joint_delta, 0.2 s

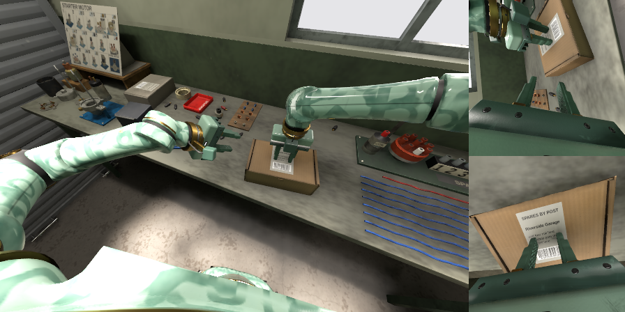R joints 109 17 -116 89 122 -80 93, 513 -75 86, 2 -1 -100, -4 -100 1, 37. L joints 56 54 -59 133 61 -61 -45, 472 95 165, 56 -61 -57, -38 42 -83, 40. Torso joints 299. Base. Camera 155 17 508, 61 13 -78, 22 -98 0

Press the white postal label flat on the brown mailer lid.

R507500501503509494502499 L502500500499503500499500 B500500500
